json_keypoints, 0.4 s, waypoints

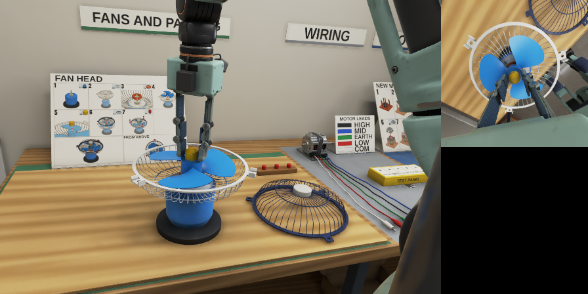R 461 232 200, 0 0 -100, -43 -90 0, 37. Base. Camera -163 246 447, 93 -11 -36, -9 -99 7
{"arm": {"points": [461.3, 232.0, 320.0, 473.7, 257.7, 200.0, 449.2, 206.7, 199.9]}, "base": [0.0, 0.0, 0.000]}

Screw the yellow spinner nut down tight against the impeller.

{"arm": {"points": [461.3, 232.0, 319.9, 465.8, 241.2, 199.9, 457.0, 223.2, 199.9]}, "base": [0.0, -0.3, 0.000]}
